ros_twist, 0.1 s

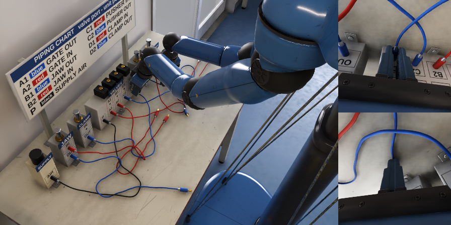R 559 -234 18, 17 -12 -98, 57 82 0, 0. L 599 -62 48, 32 1 -95, 0 100 1, 12. Base. Camera 43 733 1030, 29 -59 -76, -87 -49 4

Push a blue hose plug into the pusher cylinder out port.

right_twist: {linear: {x: 0.000, y: 0.000, z: 0.000}, angular: {x: 0.00, y: 0.00, z: 0.00}}
right_gripper: {position: 0.000}
left_twist: {linear: {x: -0.016, y: -0.003, z: 0.002}, angular: {x: 0.00, y: 0.00, z: 0.00}}
left_gripper: {position: 0.007}
cmd_vel: {linear: {x: 0.004, y: 0.000}, angular: {z: 0.00}}
